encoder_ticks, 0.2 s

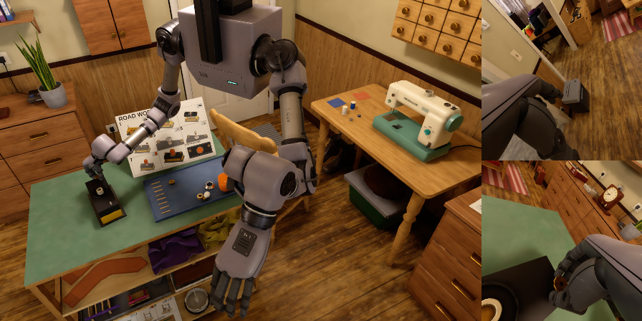R joints -7 22 86 -16 -74 86, 372 -520 95, 0 0 -100, 19 -98 0, 21, tips 15 27 124, 22 63 126, 5 64 125, -11 40 66, -27 38 59. L joints 41 28 99 29 -102 4, 592 424 470, 0 0 -100, -100 0 0, 96, tips 15 12 123, 26 -105 124, 5 -106 125, -16 -106 122, -40 -102 103. Torso joints 735. Base. Camera 840 642 1050, -61 -46 -65, -57 82 -5
1972,2296,3024,1868,1207,3032,21,15,27,124,22,63,126,5,64,125,-11,40,66,-27,38,59,2510,2371,3177,2378,890,2099,96,15,12,123,26,-105,124,5,-106,125,-16,-106,122,-40,-102,103,735,0,0,2048

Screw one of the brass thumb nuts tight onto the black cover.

2007,2279,2996,1852,1141,3106,3,19,61,110,21,47,119,5,48,117,-11,40,63,-27,38,57,2510,2371,3178,2378,890,2099,96,15,12,123,26,-105,124,5,-106,125,-16,-106,122,-40,-102,103,735,0,0,2048
